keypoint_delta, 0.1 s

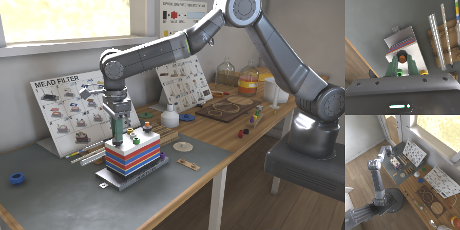R -164 364 761, 0 100 0, -51 0 86, 22. Base. Camera 522, 1 36 93, 100 -3 0

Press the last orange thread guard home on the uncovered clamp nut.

R500500500502500496498500504 B500500500
